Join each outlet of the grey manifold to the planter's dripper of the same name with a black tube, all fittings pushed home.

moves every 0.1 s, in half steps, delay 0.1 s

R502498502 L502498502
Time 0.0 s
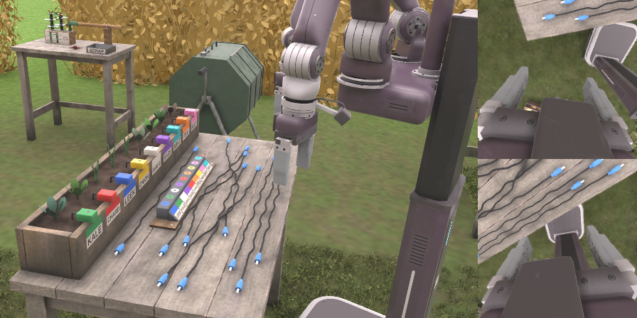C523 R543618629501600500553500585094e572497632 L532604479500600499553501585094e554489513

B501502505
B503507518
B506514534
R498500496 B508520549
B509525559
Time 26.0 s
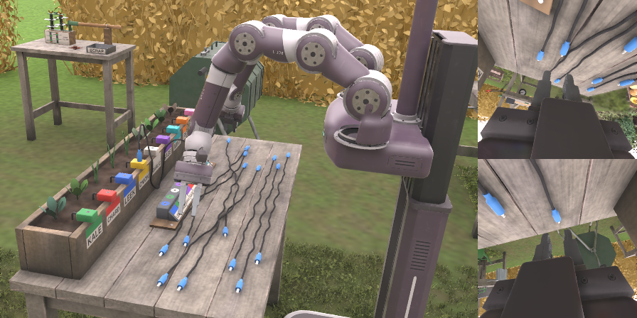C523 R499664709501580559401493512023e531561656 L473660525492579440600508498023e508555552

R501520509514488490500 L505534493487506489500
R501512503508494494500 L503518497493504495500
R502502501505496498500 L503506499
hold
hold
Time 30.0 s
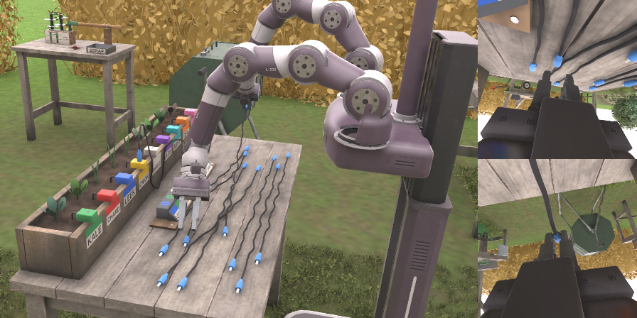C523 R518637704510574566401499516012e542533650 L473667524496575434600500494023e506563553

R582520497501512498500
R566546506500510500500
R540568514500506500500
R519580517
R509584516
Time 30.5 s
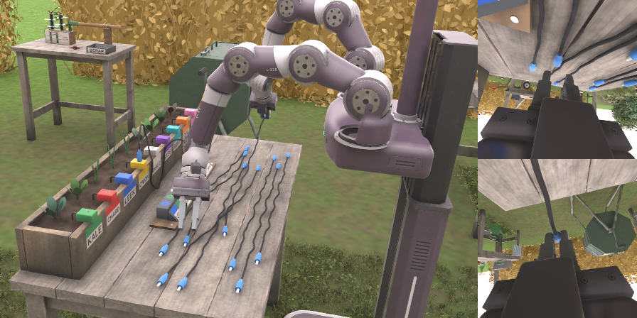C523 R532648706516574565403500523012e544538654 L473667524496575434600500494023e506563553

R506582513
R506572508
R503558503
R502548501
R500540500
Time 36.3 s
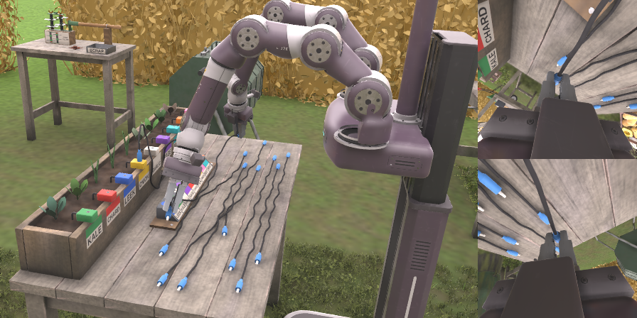C523 R507656676509594534419487557011e534541644 L461653524475586456593534514012e510543543

R478458448478520526500 L479454499526488522500
R474458447480518527500 L479454499526488522500
R474458442480518527500 L479454499527488520500
R472456440482518528500 L477454498527488520500
R468456434483518530500 L477456498529488519500
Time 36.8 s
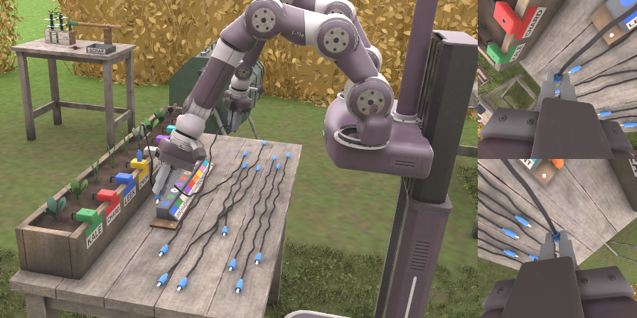C523 R500645661489598516435481574011e540528640 L455640524460588475581547535012e517532535

R466454427485518531500 L475454500529488519500
R464454422485516531500 L473452499529488519500
R461456417487516531500 L472452501530490517500
R457462411484516533500 L472452501530492517500
R455466404484516533500 L468452502532492517500
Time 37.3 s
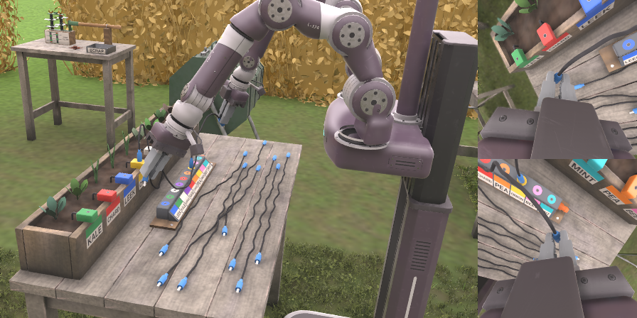C523 R490632642464593507455475586011e546518631 L447627524447584494568547556012e523526528

R453472399483514532500 L464452500533492516500
R452482401479512529500 L460452501533494514500e493490477
R449496404478512528500 L452458504534496512500
R450514406478514526500 L449470506535498510500
R454538418478516522500 L447494507536500506500
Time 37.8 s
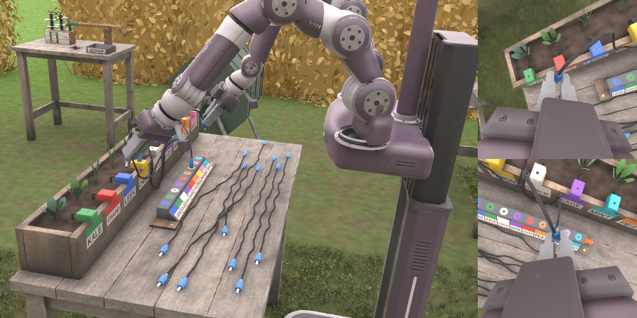C523 R476628613438578499476482595011e542522615 L435614524435574518558533575012e521524520

R458560432478518520500 L451518508536502500500
R466578452480520516500 L463544508534502493500
R477586469483522513500 L477562507529504489500
R487582483486518510500 L489564507522504491500
R494570494491514507500 L496556505515502494500
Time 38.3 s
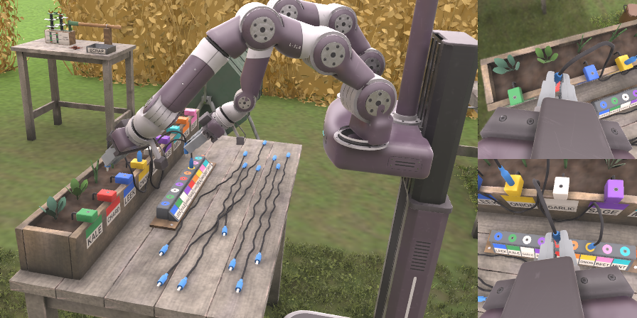C523 R466647599427569500497497600012e531544604 L424625526440568541560505580012e509540512

R500550500496508505500 L501540504508500496500
R502528501e483530494 L501524503e494520498
R501512503 L503508503e496514501
hold
hold
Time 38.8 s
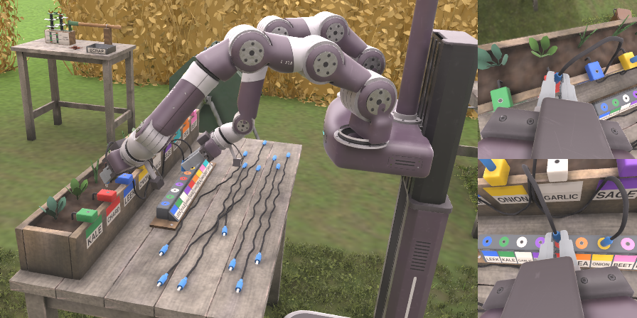C523 R465657598425566502502499600012e528552603 L423633526441567545560500580012e507546511

hold
R502498501
hold
L503498503
R501498503
hold
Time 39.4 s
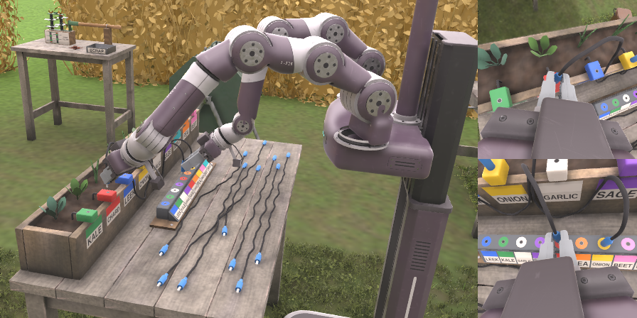C523 R465657598425566502502499600012e528552603 L423633526441567545560500580012e507546512

L503496503
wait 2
R504506501 L504504499502500501500
R504512499 L506510496504500499500
R504514499 L505514498
R504514501 L503514499
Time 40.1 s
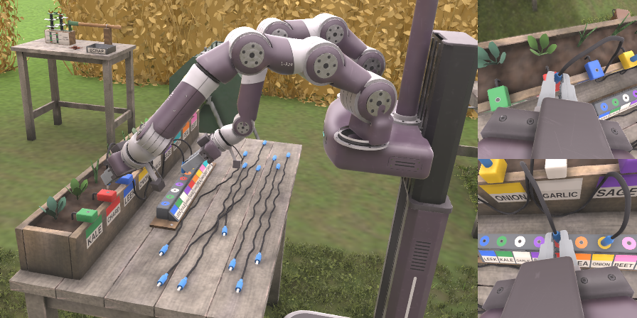C523 R465658598425566502502499600012e527553603 L424634526441567546561498580012e507548511

R503514503498500499500 L504512501
R503514503499500497500 L503512503498500499500
hold
R504508501
hold
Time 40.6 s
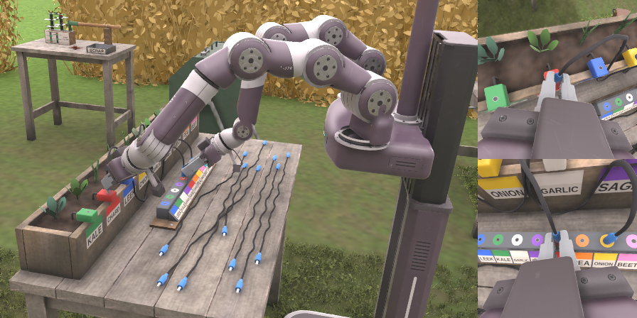C523 R465661599425566501502500600012e527556603 L424637526441567546561499580012e506550511

hold
L505516504499500496500
L506526502
L508530503498500495500
R503508503 L507532505498500493500
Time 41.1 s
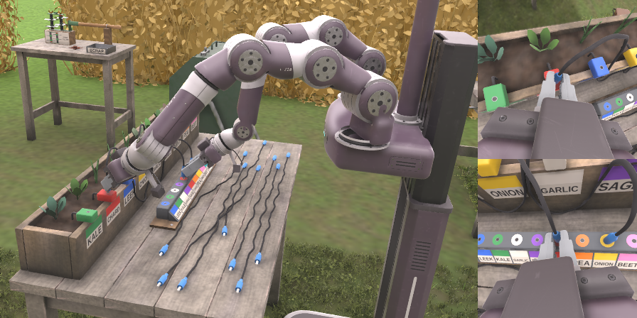C523 R465661599425566501502500600012e527556603 L424638526441566546561498580012e506551510

R503512503 L509536505497500490500
R503518503502500494500 L509538505
R505524504501500492500 L509540505
R505526504501500492500 L509540505498500489500
R505528504
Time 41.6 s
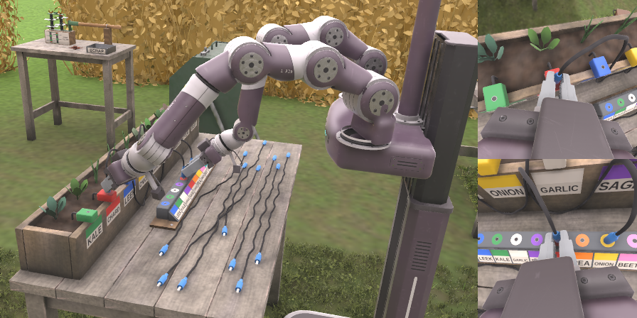C523 R465662599425566501501500600011e526557603 L423639525441566546560499580012e505553510

R507530505501500490500 L508534507
R508532503 L506524506498502493500
R509534503 L504512506499502496500
R509534503500500487500 L502502505499500497500
L502494505
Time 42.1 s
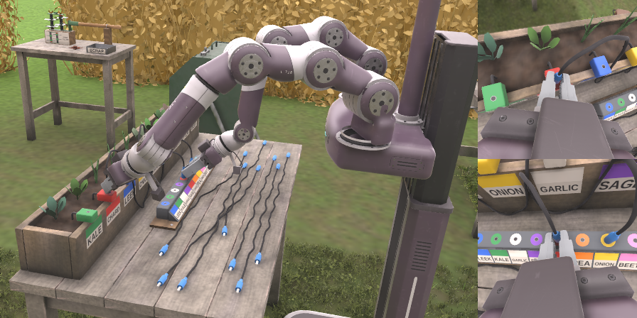C523 R465663599424565502502500600012e526558603 L424639525441566546560498580012e505553510

R509520503501500492500 L502492505500502500500
R508510503499500496500
R504502501499500497500
R504494501498498499500
R502492501
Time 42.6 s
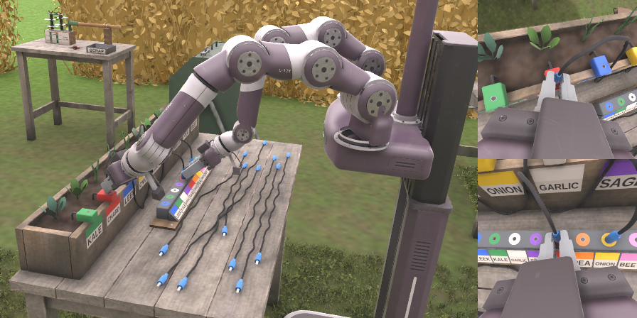C523 R465663599425566502502500600012e526558603 L423639525441567546560499580012e506551511

hold
hold
R502492501501500503511 L505492504502500501511
hold
hold
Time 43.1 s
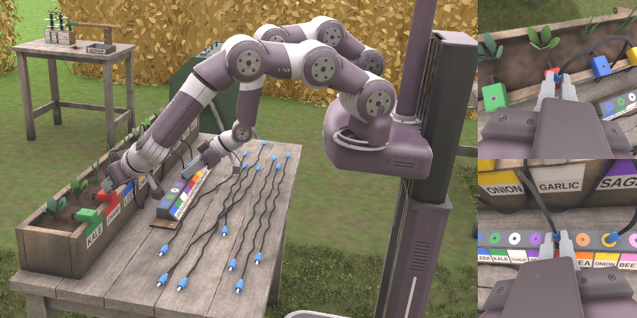C523 R465663598425566501501500600023e526557603 L424638526442567546560498580023e506551511

hold
hold
hold
Re508506503 Le496504499
R508496501 L504494499
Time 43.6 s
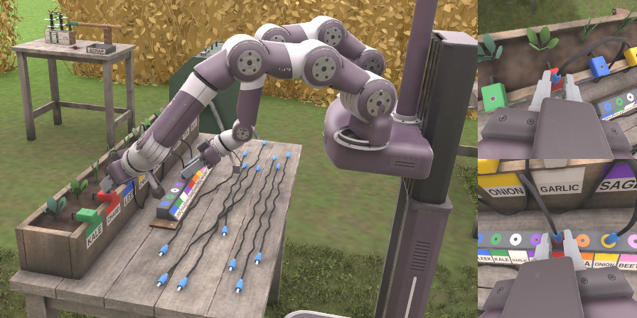C523 R465662598425566501501500600023e526557603 L424638526442567546561498580023e506551511

R515488501 L512488496
R525478502 L521478488497500501500
R539470503501498496500 L528468480493500502500
R546462508503492491500 L533462478487502502500
R549462517510486484500 L535464478478502503500
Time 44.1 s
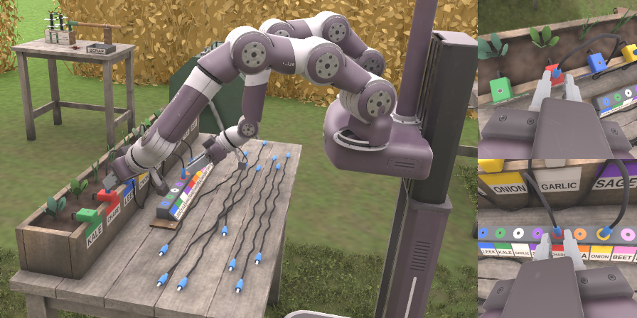C523 R470658599426567501501499600023e530552603 L427634523441567545560500580023e508545509

R550468528514484477500 L534468480469502504500
R549472540515482476500 L534472480465504503500
R547478552516482474500 L536476481463504502500
R546482563516482472500 L538480481464506500500
R546486569516482472500 L543486481465506498500
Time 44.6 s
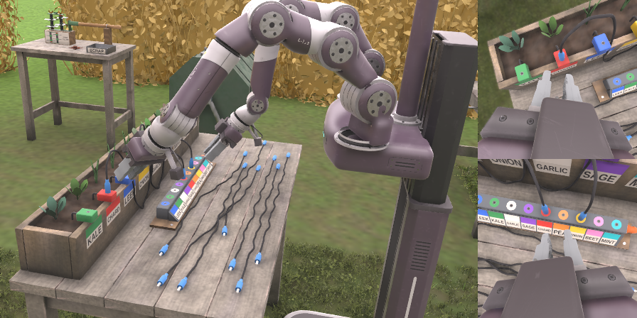C523 R483650607441580499484489598023e535536611 L436626516439575526562524575023e516531513

R544492575515482474500 L543494481463508496500
R541496578515480474500 L541502485465510492500
R540500580514480471500 L540510488465510490500
R538502581514480473500 L539520492466510488500
R537504583512480472500 L535526495469512487500
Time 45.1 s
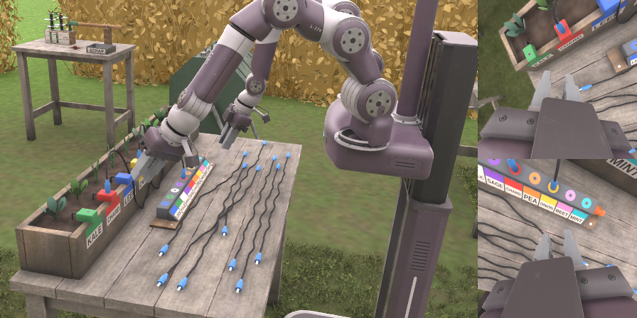C523 R495648627463593502462483591023e538528625 L447625511444583504569543558023e523524517

R533508581512478472500 L531530496469514487500
R531510581514478473500 L526534498469516487500
R528510578513480475500 L523534500471516486500
R526510571517480476500 L521534501472516484500
R523512561519478475500 L518536502472516484500
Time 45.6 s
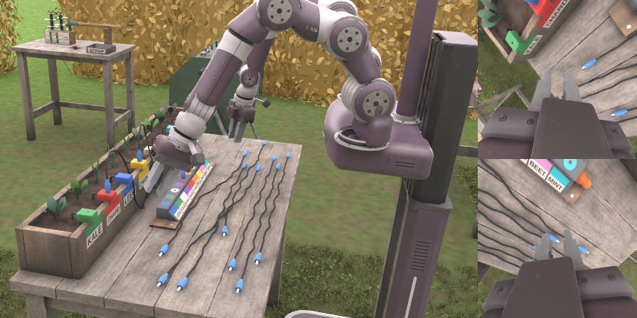C523 R503650648486599507440485579023e539530636 L454634510455588486581547534023e520526523

R519512555521478476500 L516536501472516484500
R516512550521480477500 L515536501472516484500
R517514548522480478500 L512536502474516484500
R517516544522480478500 L511534504474518485500
R515516541524480481500 L511536504474518483500
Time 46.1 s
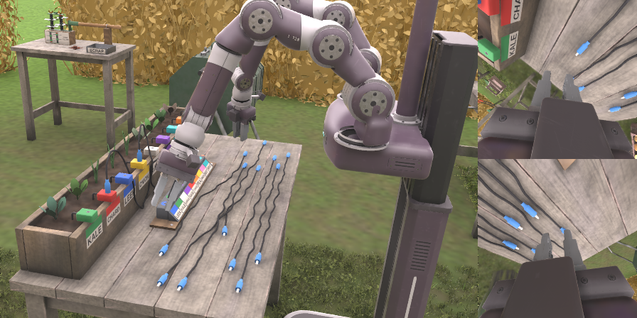C523 R509654662504597524422488562023e537536639 L458645511466588468592539509023e513534529

R514520539524480481500 L509538503474516483500
R513520536524480481500 L509538503474516483500
R512522534526480481500 L508538503474516483500
R510524531526480481500 L506540502474516483500
R509526524523478483500 L506542502474516483500
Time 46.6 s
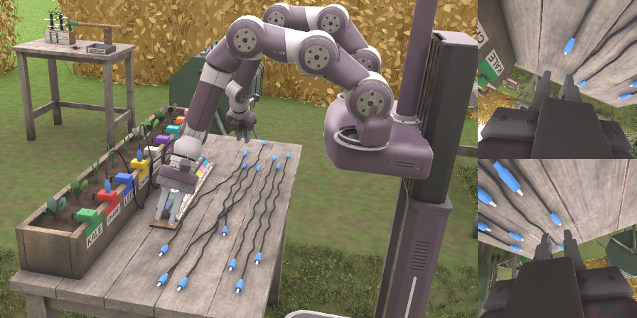C523 R512660673515588546410492544023e532547638 L460656512474583451597521486023e507546537

R507528517522478484500 L506542502474514483500
R504526512520482486500 L504536501478510484500
R504520508512486489500 L504526501485508488500
R503512503506492494500 L504514501491504495500
R504504501504496499500 L504504499
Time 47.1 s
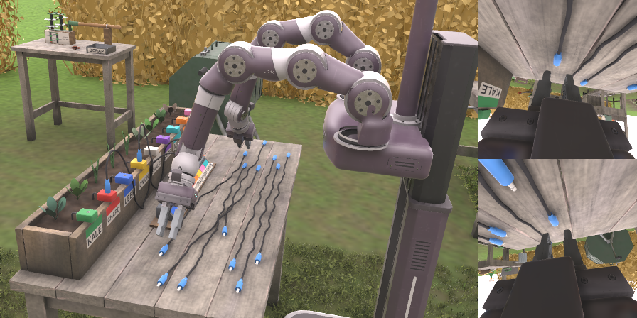C523 R513667678517576563404500526023e529559635 L461667513481575437596501472023e503561544

R503498499502498501500
hold
L500498500
hold
hold
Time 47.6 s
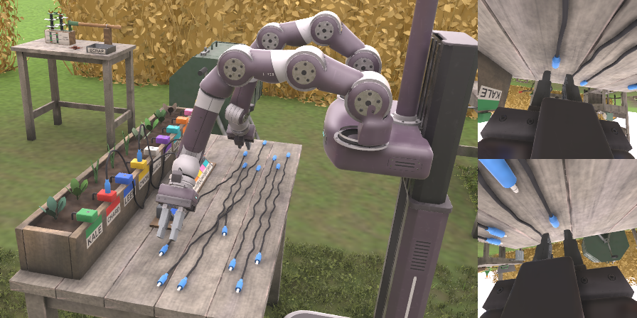C523 R513668678517574565403500525023e529560635 L461667513481574436596500472023e503563544

L501498498
L499498497
hold
hold
hold
R504508501500496500500e506512500 L500508500500498500500e498502499
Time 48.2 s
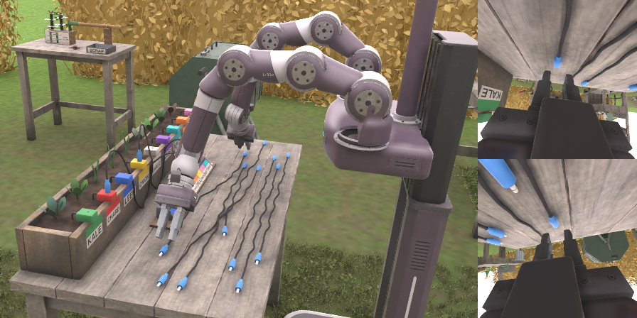C523 R513668678517574565403500525023e529560635 L461667513481574436596500472023e503563544

R506518502500492500500 L498518499500494500500
R504526501500490500500 L498524499500494500500
R504528501500492500500 L498526499500496500500
R504522499 L500522500
R503514499 L502514501
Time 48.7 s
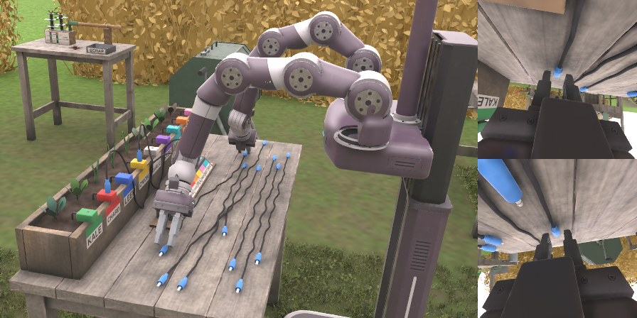C523 R514673678513574566402501518023e530565635 L460673513484574435597500476023e502569544

R502506501
hold
L503498499
R503498499499500502484 L503498499500498500483
hold
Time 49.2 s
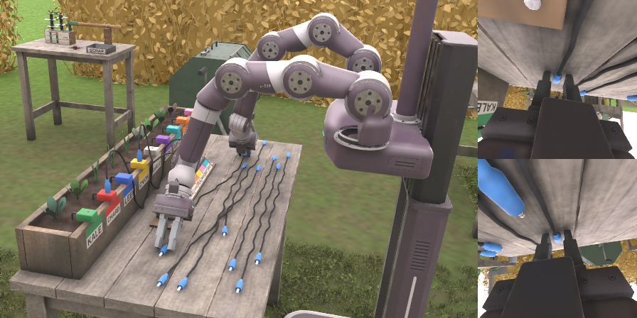C523 R514676678512574566402500518023e529567635 L460675513484574435597500476023e501571544

R502498501500500500500
hold
hold
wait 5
R501492496 L503492499
R498482493497502501500 L502484501503500503500
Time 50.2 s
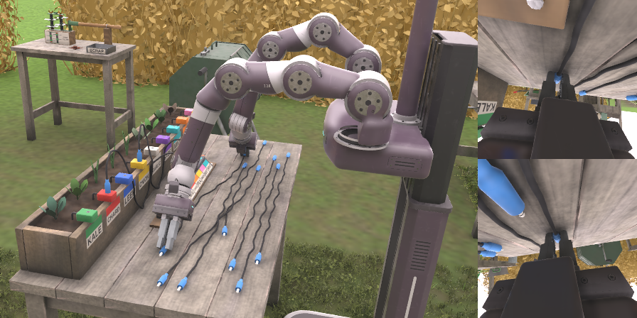C523 R514675678512574566402500518011e529567635 L460675513484574435597500476011e501571544

R492468480494506506500 L499472504508498507500
R485456465488510511500 L497462508512494513500
R480452449481514517500 L492456510519492517500
R475450436476518519500 L489454513525490519500
R473450431474520521500 L488454515527488520500
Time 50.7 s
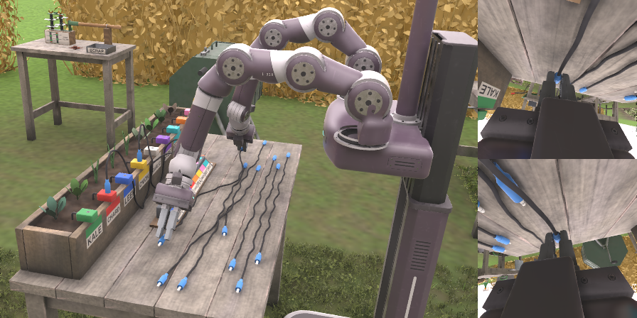C523 R510667671510581558403494525011e531555632 L458667514479579442597511480011e503560543

R471452431476520521500 L488456517526488522500
R471454431475520523500 L488456517527488520500
R470456428473518522500 L488458517528488518500
R470456428473518522500 L487458519528488518500
R471458426475518523500 L487458519528488518500
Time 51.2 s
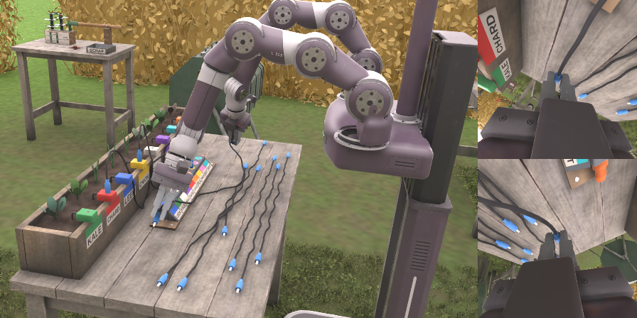C523 R502654651500593537412482545012e535539627 L454655519468586460594534497011e507544538

R469460426475518523500 L485458518530488519500
R467460423473518524500 L487458519530488517500
R466460421473516524500 L486458521531488515500
R465462418473516522500 L486460523531488515500
R464464415473516522500 L484460522531488513500
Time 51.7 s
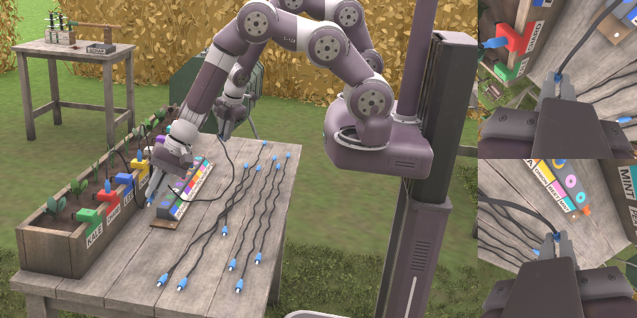C523 R493643630483597516426477564012e541528621 L450643524457588481586547519011e513534533

R464466414473516524500 L484458522531490513500
R462466408474516525500 L483458524532490511500
R459468403474516525500 L483458526532490511500
R456472400473516524500 L482460528535490510500
R457476398473516524500 L479458529535492508500
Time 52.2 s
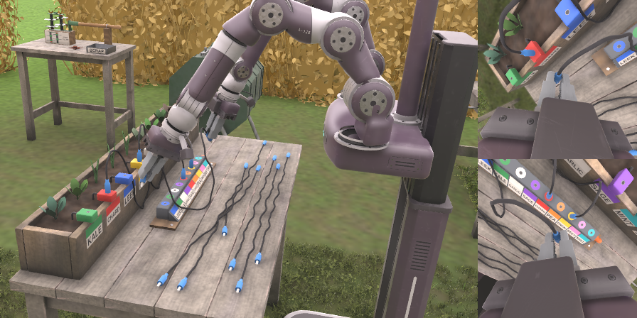C523 R482633606463593497443480579012e544523613 L445632531447585502577547543011e519529529

R456482394474516525500 L476458532535494508500
R455488391477516524500 L476460534536496506500
R455500391478516522500 L472462537535496504500
R453510397478518522500 L472468539535498502500
R456528406480520521500 L470482545537500498500
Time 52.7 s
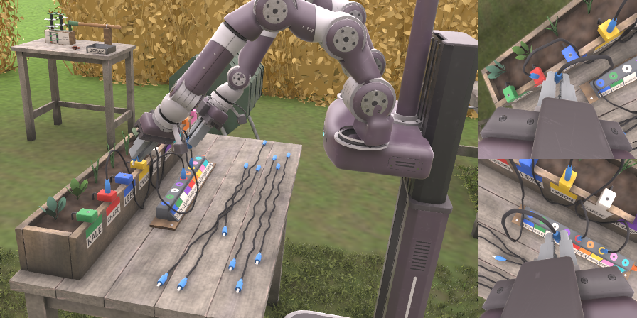C523 R469630578443581485460488591012e541527601 L438621540441577526572534561011e520527526

R461544419483520519500 L470498545535502495500
R465564437484522516500 L475522536533500490500
R473578455487524512500 L482540528530500487500
R482578473492520510500 L490548518522500491500
R492568487495514507500 L497548509515500493500
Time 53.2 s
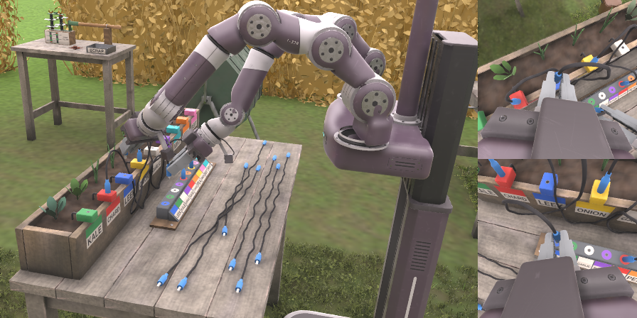C523 R458645558429569488481498598012e535548585 L430624550447569550573507568011e511536524

R498546495496508505500 L500536506
R502528501 L502520505503500499500
R503512503 L503508503
hold
hold
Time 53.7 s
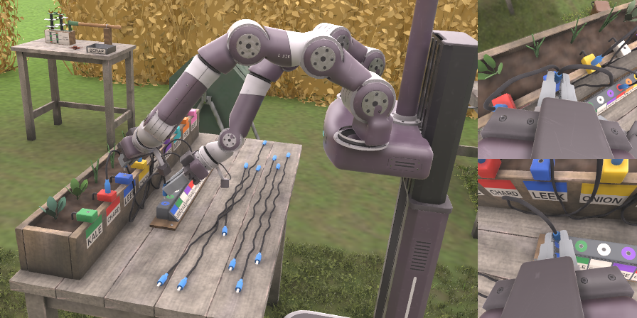C523 R457657556425566491488500599012e533560582 L428633551449567555573499568011e507545523

hold
R502506501 L502506501
R504514501 L501514503
R504516501 L501514503
R502514501 L503512503
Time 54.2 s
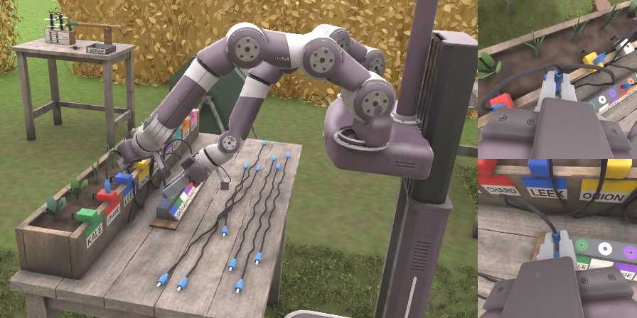C523 R457659556426566491488500599012e533562581 L428635551449567555573499568011e506547523

R504512501 L504514501
R504512501501500498500 L504514501498500499500
R504512501 L504508501
hold
hold
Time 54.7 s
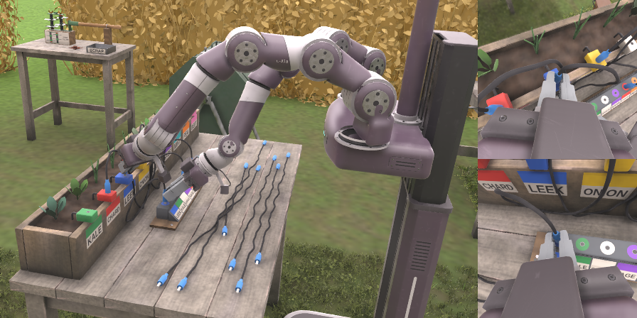C523 R457662556425566492488499599011e532565581 L428637551449567554573500568011e506549523

L504506501
hold
L504510501499500497500
R503504503 L506520502498500495500
L506526500
R503506503 L508530501498500495500
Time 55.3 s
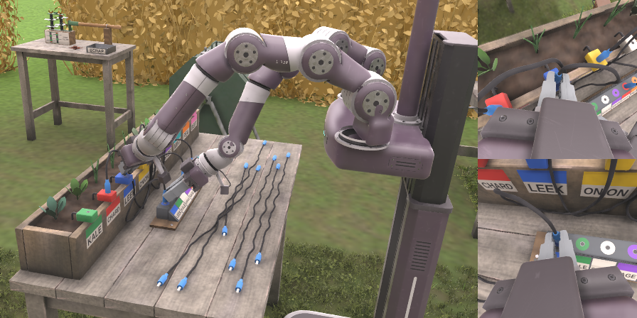C523 R457662556425566491488499599011e532565581 L428638551449567555573500568011e505550523

R503510503 L508532501
R503516503499500496500 L508530503496500492500
R503522503500500494500 L508532503
R504526506 L508534503494500492500
R504528506503498492500
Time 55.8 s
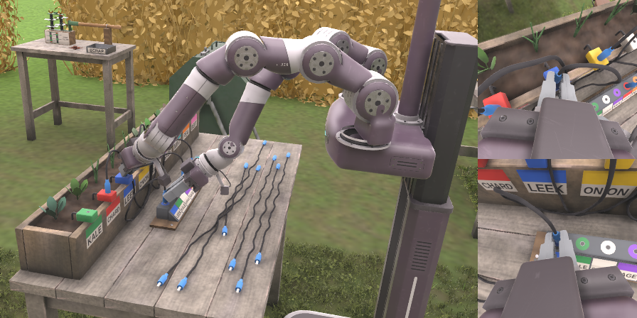C523 R457662556425566491488500599011e532566581 L428639551449566555573500568011e505552523

R504530506
R506532506501500490500 L506528502496500492500
R506534506 L504516501498500495500
R507528505 L502506501499500497500
L499496502501500498500
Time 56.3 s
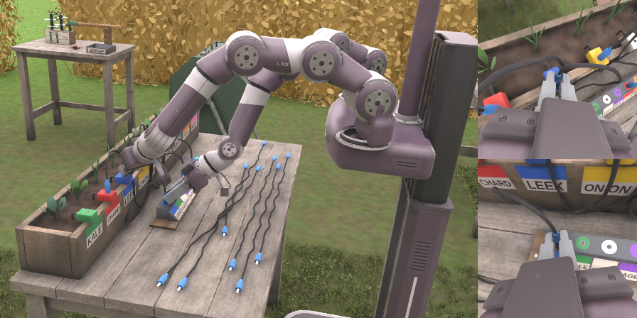C523 R457663556425566491488500599011e532567581 L428639551449566554573500568011e505551523

R507524505 L499494502
R506516502502500494500 L499492502500500500500
R504506501501500498500
R502498501500500500500 L502492501
R502494501
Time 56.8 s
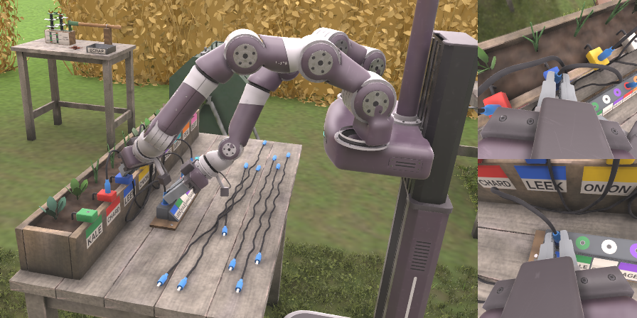C523 R457663556426566491488500599012e532567581 L428639551449567554573500568011e505550523

hold
hold
R503494499499500502511 L502494501501500503512
hold
R504496501
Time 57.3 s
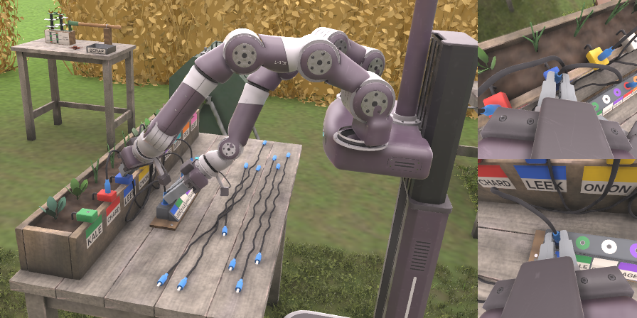C523 R457663556426566491488500599020e532566581 L428639551449567554573500568013e505550523

hold
R503498503 L504498501
R509492503 L510492497
R522482503500498500500 L517482487498500499500
R538470507501494496500 L527468476496500501500
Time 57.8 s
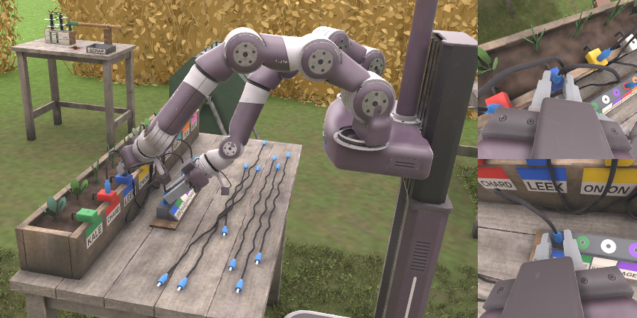C523 R458662556426566491488500599022e533565581 L429638551449566555573500568023e506549523

R550460513503492492500 L535460468489500502500
R555460525505486485500 L539458461478502503500
R556464539510480478500 L542462457471504505500
R558472554511478474500 L542468453466506505500
R558478565512478472500 L543476449463506502500
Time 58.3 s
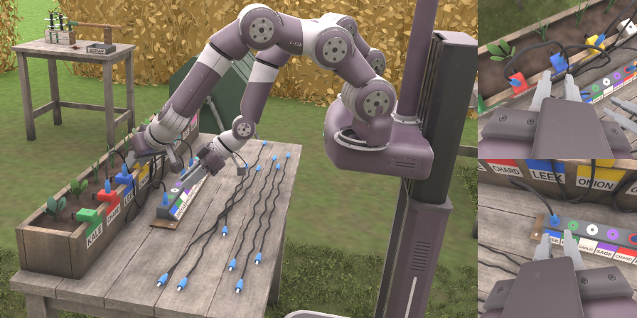C523 R470653562434574486477497597022e536548586 L438628541447572545574512567023e514534520

R557484575514478471500 L544484446461504501500
R555488580518478472500 L545490444462506500500
R553492584520478473500 L543498443463506498500
R551496585520480473500 L541506442463506498500
R548500587522480474500e490474541 L541514442461508495500e510494501
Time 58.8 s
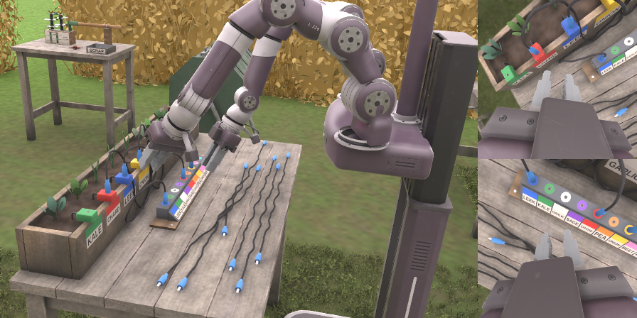C523 R485648581458590486455493589022e539534600 L449624526448583520576534554023e523523520

R547502590521480476500 L541518442462508493500
R544506592521480476500 L539522444463508491500
R543508591522480474500 L540526446463510489500
R540508586524480474500 L537528447464510488500
R538508581525480477500 L535532447467510486500
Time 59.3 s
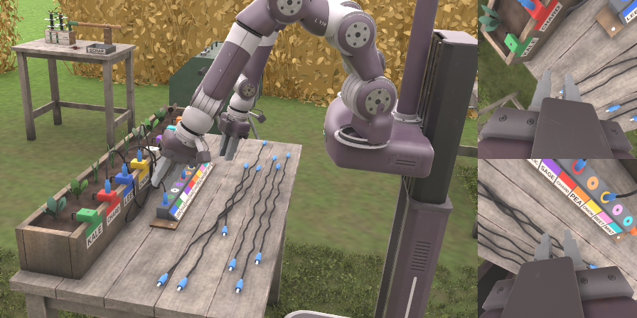C523 R497649605481598499437489577022e537529611 L459630510454589495583545534023e525522519

R535510576525482477500 L532536450467512486500
R532512572527482478500 L532538452467512484500
R531514570526480479500 L531538454468512483500
R528516565526480479500 L530542457468514483500
R529518563528480480500 L527544459468514483500
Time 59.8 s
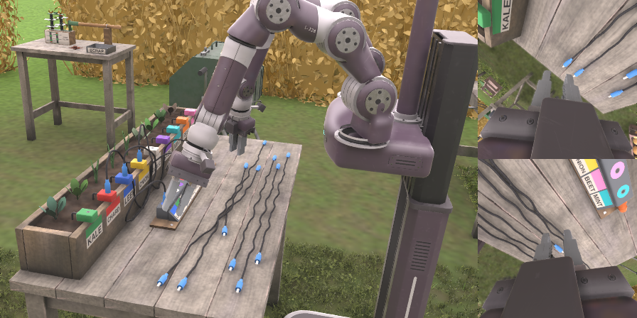C523 R506652625500598520421488561022e536533616 L467640496466590472591539511023e519526518

R528518560528480480500 L525544460470514483500
R525520557528480480500 L521544463470516481500
R524524553528480480500 L520546467470516481500
R521528550526480481500 L519550470472516482500
R518530544526478481500 L517552474473518480500
